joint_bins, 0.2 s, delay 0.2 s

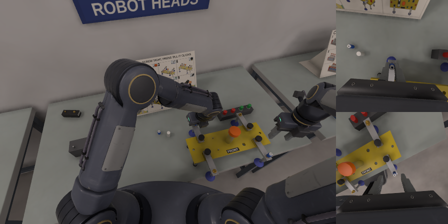R joints -33 9 -69 110 -9 55 -25, 328 -419 1066, 0 0 -100, -10 -100 0, 50. L joints -40 59 7 87 -45 51 94, 443 -122 962, 25 8 -97, 30 -95 0, 15. Torso joints 592. Base. Head 1 54. Camera 44 1 1597, 59 2 -81, 3 -100 0

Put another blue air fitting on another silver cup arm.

128 127 128 128 127 128 128 116 130 128 131 129 125 130 130 62 128 128 128 128 128 128
